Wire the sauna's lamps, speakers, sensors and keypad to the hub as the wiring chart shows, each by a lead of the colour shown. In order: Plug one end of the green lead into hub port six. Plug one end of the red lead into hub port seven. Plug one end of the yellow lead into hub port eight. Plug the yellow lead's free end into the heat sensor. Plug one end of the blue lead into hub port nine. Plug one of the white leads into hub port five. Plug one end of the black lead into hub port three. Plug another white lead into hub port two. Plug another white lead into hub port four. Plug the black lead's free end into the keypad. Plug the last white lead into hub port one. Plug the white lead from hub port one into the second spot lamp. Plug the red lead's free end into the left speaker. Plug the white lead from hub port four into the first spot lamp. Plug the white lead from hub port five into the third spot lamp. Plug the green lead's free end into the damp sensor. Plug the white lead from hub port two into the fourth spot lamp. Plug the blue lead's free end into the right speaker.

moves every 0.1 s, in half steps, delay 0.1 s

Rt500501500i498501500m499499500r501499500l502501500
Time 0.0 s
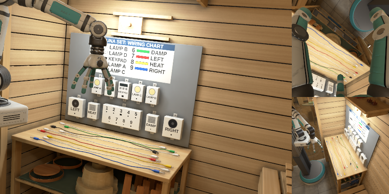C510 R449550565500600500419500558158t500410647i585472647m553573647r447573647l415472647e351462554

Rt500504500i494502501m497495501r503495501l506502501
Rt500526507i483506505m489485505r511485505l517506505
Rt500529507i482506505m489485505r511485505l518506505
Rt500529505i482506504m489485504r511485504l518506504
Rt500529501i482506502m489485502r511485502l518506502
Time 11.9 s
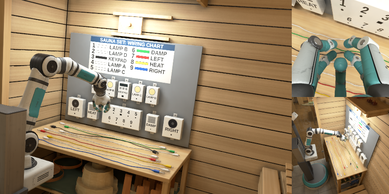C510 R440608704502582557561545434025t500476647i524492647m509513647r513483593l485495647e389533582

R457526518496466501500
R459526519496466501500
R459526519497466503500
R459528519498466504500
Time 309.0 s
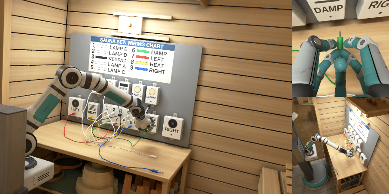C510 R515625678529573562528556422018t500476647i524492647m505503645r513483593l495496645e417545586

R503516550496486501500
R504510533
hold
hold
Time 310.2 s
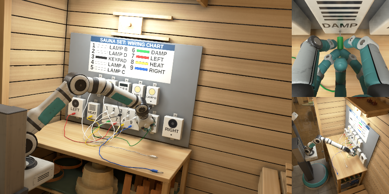C510 R517627689525574562532554422018t500476647i524492647m505503645r513483593l495496645e423552593

R500496503
R500494503
R500494503
hold
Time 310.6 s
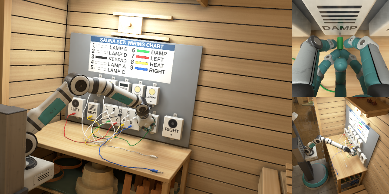C510 R518627690525574562532554422018t500476647i524492647m504504645r513483593l494497645e423552593

hold
R500496503
R498494504502500499500
R498494504509500495500
R500496503518500493500
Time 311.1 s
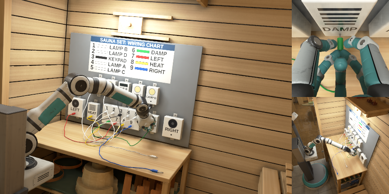C510 R518626691525573563533555423019t500476647i524492647m504505645r513483593l494498645e423552593

R500498503520500493500
R500500503519500492500
R501500504
R502498506
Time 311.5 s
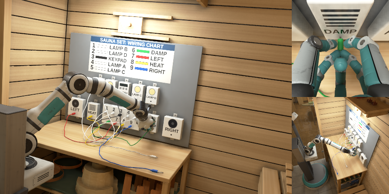C510 R518626691529563572536562430019t500476647i524492647m504505646r513483593l494498645e422551591

R501498510
R502498512503500500500
R503498513
R503498516
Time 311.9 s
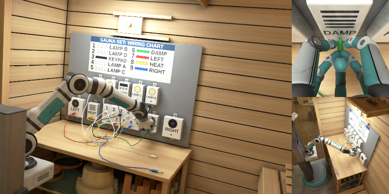C510 R518626692529563572535563431019t500476647i524492647m503507646r513483593l492500645e423551592

R504498517l512501493
R504500520m495488492
R505500522m495488493l513501493
R505502522
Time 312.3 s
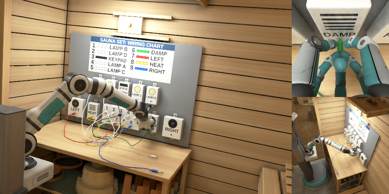C510 R519626693529563572535563431020t500476647i524492647m503508646r513483593l491501645e423552592

R503502510
R498504501
R497506497
R495504494m493490493l511504493
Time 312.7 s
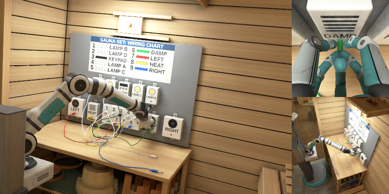C510 R519626693529563572536563431019t500476647i524492647m504505646r513483593l493499645e423551592

Rm492492494l510506493
Rm491494494l508507494
hold
hold
